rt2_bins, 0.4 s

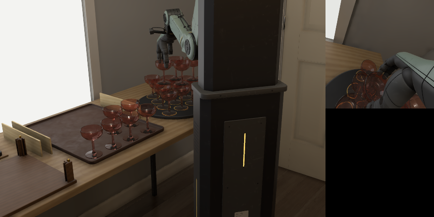R 696 51 1008, 0 1 -100, 100 0 0, 76, tips 20 8 149, 31 103 150, 8 102 150, -13 51 68. Camera -1223 454 1509, 92 -19 -35, -21 -98 -3

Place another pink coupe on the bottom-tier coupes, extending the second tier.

0 127 128 130 128 128 128 73 128 122 128 128 134 128 128 134 128 128 128 128
